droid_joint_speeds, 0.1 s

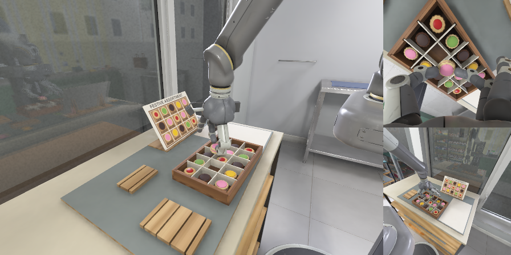R joints -76 41 -50 123 37 43 17, 445 232 104, 6 -4 -100, 81 -58 7, 32, tips 0 -30 158, 30 114 165, 0 26 160, -30 114 165. Torso joints 881. Base. Camera 123 677 414, 64 -65 -41, -72 -69 -1

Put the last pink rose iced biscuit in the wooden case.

[-0.07, 0.26, 0.14, -0.04, 0.35, -0.11, -0.01, 0.88, 0.000, 0.000, 0.000, 0.000, 0.000, 0.000, 0.000, 0.000, 0.000, 0.000, 0.000, 0.000, 0.000, 0.000, 0.000, 0.00]
